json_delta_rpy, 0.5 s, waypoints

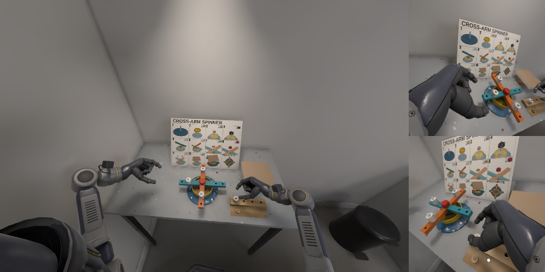R 449 -99 98, -23 72 -65, 96 29 -1, 16, tips 15 25 124, 15 69 125, 7 43 73, -10 41 65, -22 40 57. L 425 282 193, 8 -80 -59, -100 -10 0, 41, tips 15 -8 125, 15 -85 126, 6 -43 74, -10 -41 66, -21 -39 60. Base. Camera 116 14 710, 75 12 -65, 16 -99 0

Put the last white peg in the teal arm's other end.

{"right": {"position": {"x": 4.6, "y": -24.4, "z": -11.8}, "rotation": {"roll": 0.0, "pitch": 0.0, "yaw": -2.0}, "grip": 0.16, "thumb": {"thumb_x": 0.5, "thumb_y": 0.1, "thumb_z": 0.0}, "index": {"index_x": -0.2, "index_y": -0.3, "index_z": -0.1}, "middle": {"middle_x": 0.0, "middle_y": 0.1, "middle_z": 1.0}, "ring": {"ring_x": 0.0, "ring_y": 0.0, "ring_z": 0.1}, "little": {"little_x": 0.7, "little_y": -0.2, "little_z": 1.9}}, "left": {"position": {"x": 0.0, "y": -0.3, "z": -0.1}, "grip": 0.43, "thumb": {"thumb_x": 0.0, "thumb_y": -0.1, "thumb_z": 0.0}, "index": {"index_x": 0.0, "index_y": -0.2, "index_z": 0.0}, "middle": {"middle_x": 0.0, "middle_y": 0.1, "middle_z": 0.0}, "ring": {"ring_x": -0.1, "ring_y": 0.3, "ring_z": -0.4}, "little": {"little_x": 0.3, "little_y": -0.1, "little_z": 0.1}}, "base": {"forward": 0.2, "left": 0.1, "turn_left": 0.0}}
